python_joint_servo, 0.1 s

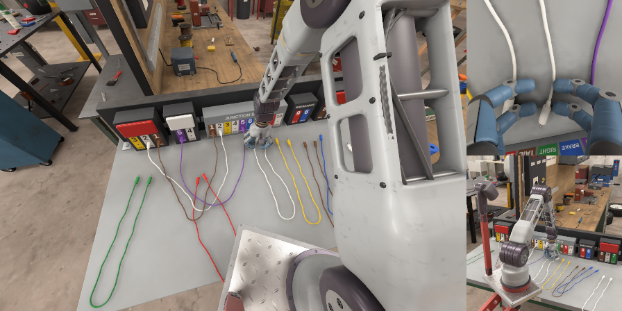R joints -25 47 107 0 25 -78, 731 230 -2, 1 0 -100, -24 97 0, 22, tips 19 -19 131, 18 19 130, -18 19 131, -18 -19 131. Torso joints 484. Base. Head 16 55. Camera 242 210 594, 55 16 -82, 28 -96 0
arm.servo_j([-0.442, 0.825, 1.873, -0.006, 0.428, -1.366])
arm.gripper.move(0.022)
arm.move_thumb(0.019, -0.019, 0.131)
arm.move_index(0.018, 0.019, 0.130)
arm.move_middle(-0.018, 0.019, 0.131)
arm.move_ring(-0.018, -0.019, 0.131)
torso.move(0.484)
base.move(0.000, 0.000, 0.000)
head.move(0.282, 0.962)

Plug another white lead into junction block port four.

arm.servo_j([-0.443, 0.828, 1.872, -0.013, 0.428, -1.358])
arm.gripper.move(0.013)
arm.move_thumb(0.018, -0.014, 0.131)
arm.move_index(0.018, 0.014, 0.130)
arm.move_middle(-0.018, 0.014, 0.131)
arm.move_ring(-0.018, -0.014, 0.131)
